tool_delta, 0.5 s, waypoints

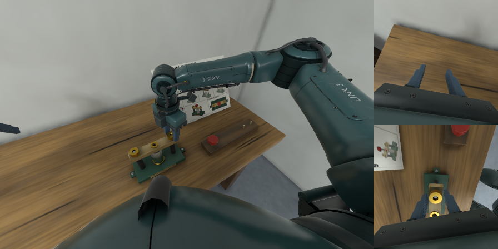R -56 355 292, -1 100 1, 72 1 -69, 39. L -566 292 241, -29 81 51, 86 -1 50, 50. Base. Head -11 46. Camera 499, 0 72 69, 100 0 0

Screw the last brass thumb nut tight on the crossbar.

R499500500500500370500 L501500500 B500500500 E500500
